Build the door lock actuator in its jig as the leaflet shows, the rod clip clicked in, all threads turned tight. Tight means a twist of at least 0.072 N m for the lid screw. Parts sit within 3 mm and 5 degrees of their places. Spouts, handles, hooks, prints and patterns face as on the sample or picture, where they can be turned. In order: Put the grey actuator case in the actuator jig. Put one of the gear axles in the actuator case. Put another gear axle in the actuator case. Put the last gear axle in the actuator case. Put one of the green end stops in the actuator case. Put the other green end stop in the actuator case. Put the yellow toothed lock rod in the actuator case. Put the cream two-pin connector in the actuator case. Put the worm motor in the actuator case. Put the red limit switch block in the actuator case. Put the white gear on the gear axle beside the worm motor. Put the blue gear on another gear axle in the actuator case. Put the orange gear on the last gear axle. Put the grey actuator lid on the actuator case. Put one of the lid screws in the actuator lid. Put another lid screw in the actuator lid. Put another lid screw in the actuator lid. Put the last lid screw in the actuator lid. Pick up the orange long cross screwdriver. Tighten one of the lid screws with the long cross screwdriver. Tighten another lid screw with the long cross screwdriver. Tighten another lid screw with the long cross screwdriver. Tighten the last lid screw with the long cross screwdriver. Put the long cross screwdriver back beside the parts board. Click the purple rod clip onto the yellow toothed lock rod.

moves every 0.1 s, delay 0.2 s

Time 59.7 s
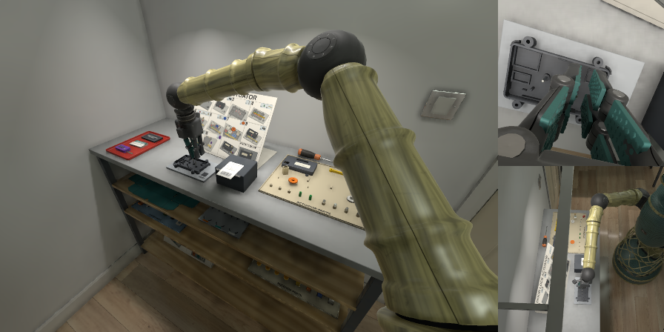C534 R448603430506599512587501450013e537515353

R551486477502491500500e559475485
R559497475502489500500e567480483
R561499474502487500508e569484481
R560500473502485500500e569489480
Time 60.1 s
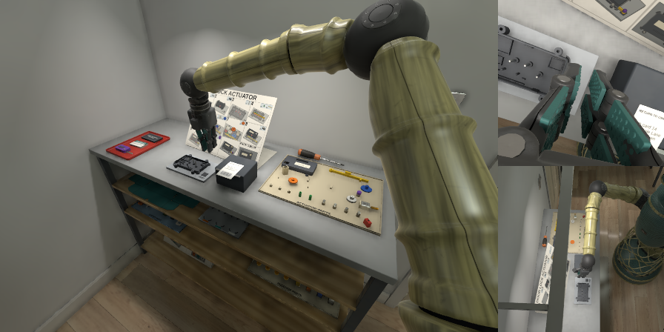C534 R465592422505599516591502460013e555505348

R559500473503485499500e568493478
R560500474503485499500e568497475
R561501474503484499500e568501472
R560500474503484498500e567505470
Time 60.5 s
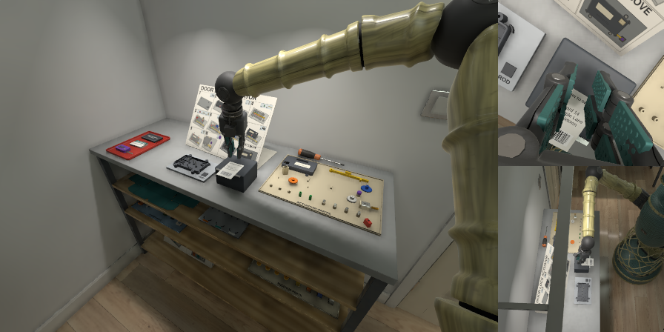C534 R491592411501598521598504480021e584499339

R560500473504485498500e567510468
R560501474504487498500e567515465
R559502474503488498500e564520464
R557507475502490498500e559525465
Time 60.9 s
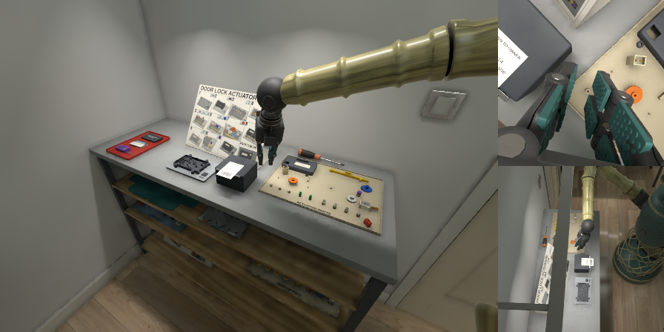C534 R517592399496596527600503503021e614502325

R552514477502492498500e553528467
R536526485e534525482
R518533493e516518497
R505529498499500499500
